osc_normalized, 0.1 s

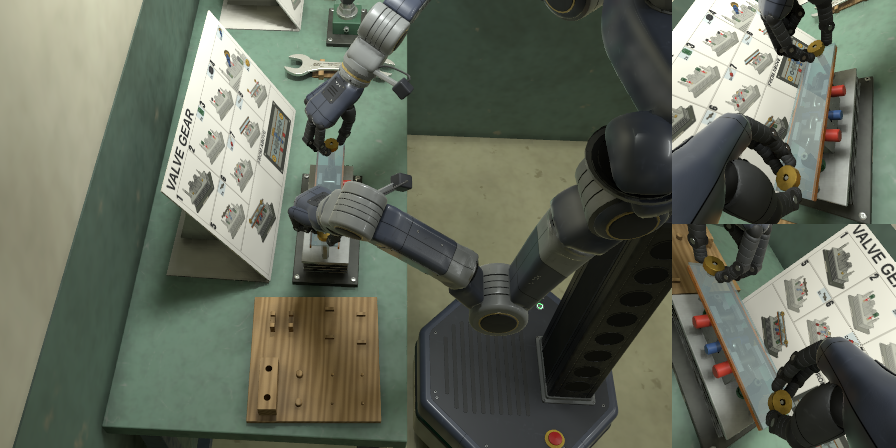R 474 -93 140, 0 0 -100, 82 58 0, 19, tips 15 30 124, 24 63 125, 6 65 125, -10 43 56, -22 42 51. L 476 102 138, -1 0 -100, -61 80 1, 19, tips 15 -29 124, 23 -63 124, 6 -63 124, -10 -43 56, -22 -42 51. Base. Camera 417 814 1217, 3 -56 -83, -100 -5 0

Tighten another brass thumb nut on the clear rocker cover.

[0.003, 0.001, 0.000, -0.005, 0.000, -0.291, 0.91, 0.000, -0.008, 0.003, 0.000, 0.000, 0.000, 0.000, 0.000, 0.000, 0.000, 0.000, 0.000, 0.000, 0.000, 0.000, -0.003, 0.000, -0.001, -0.001, -0.003, -0.287, 0.92, 0.000, 0.000, 0.000, 0.000, 0.000, 0.000, 0.000, 0.000, 0.000, 0.000, 0.000, 0.000, 0.000, 0.000, 0.000, 0.000, 0.000, 0.000]
